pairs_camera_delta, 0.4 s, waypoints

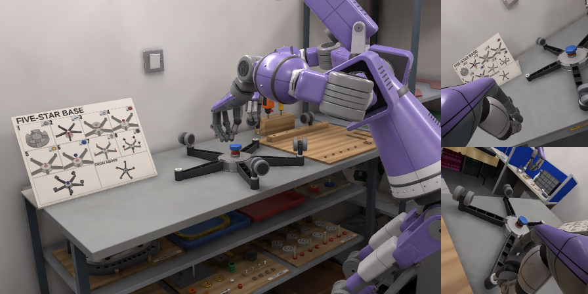R 145 -122 1943, 4 96 29, -38 28 -88, 43, tips 15 17 124, 24 76 125, 6 76 125, -10 42 56. L 26 -30 1338, 4 96 29, 75 16 -64, 0, tips 14 -41 123, 22 -50 125, 4 -50 125, -13 -51 122. Base. Camera 582, -4 -96 -29

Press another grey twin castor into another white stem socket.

R: position x=-8 y=+11 z=-3 rotation rx=+0.0 ry=-0.9 rz=+0.0 grip=-15 thumb thumb_x=+4 thumb_y=+41 thumb_z=-14 index index_x=-2 index_y=-22 index_z=-6 middle middle_x=-1 middle_y=-20 middle_z=-7 ring ring_x=+0 ring_y=+0 ring_z=+0 | L: position x=+0 y=+0 z=+0 thumb thumb_x=+1 thumb_y=-2 thumb_z=-1 index index_x=+0 index_y=+3 index_z=-1 middle middle_x=+0 middle_y=+1 middle_z=-1 ring ring_x=+0 ring_y=+0 ring_z=+0 | base forward=+0 left=+0 turn_left=+0.0
